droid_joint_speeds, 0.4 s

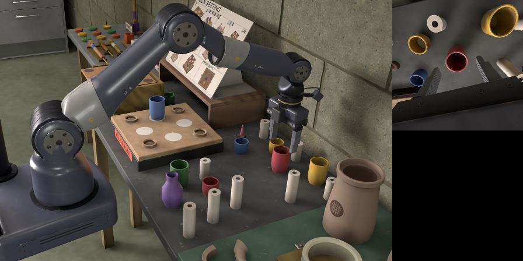R joints 14 58 49 0 73 -14, 647 -146 97, 0 0 -100, 0 -100 0, 74. Torso joints 431. Base. Camera -187 -949 760, 48 72 -49, 84 -54 3

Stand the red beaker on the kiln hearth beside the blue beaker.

[0.00, 0.02, 0.01, 0.00, -0.03, 0.00, 0.33, 0.000, 0.000, 0.000, 0.000]
